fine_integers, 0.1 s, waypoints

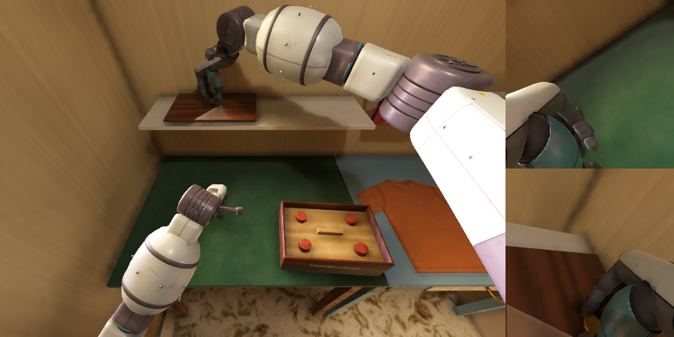R 848 141 356, 1 1 -100, 65 76 1, 18, tips 21 38 153, 30 77 155, 6 76 154. L 580 117 50, 1 1 -100, -100 -5 -1, 17, tips 21 -39 153, 30 -76 154, 6 -77 154. Base. Head 0 46. Camera 188 0 681, 70 0 -72, 0 -100 0
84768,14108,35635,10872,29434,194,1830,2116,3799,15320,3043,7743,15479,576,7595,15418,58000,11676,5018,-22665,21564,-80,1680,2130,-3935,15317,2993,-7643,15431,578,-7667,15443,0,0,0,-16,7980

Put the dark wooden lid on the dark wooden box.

84768,14108,37635,10875,29460,236,353,2324,5998,14575,2947,6197,14932,576,6941,15118,58109,11678,5015,-22656,21483,-268,1776,2132,-3927,15334,2992,-7623,15462,577,-7662,15469,-16,0,-2,-53,7985
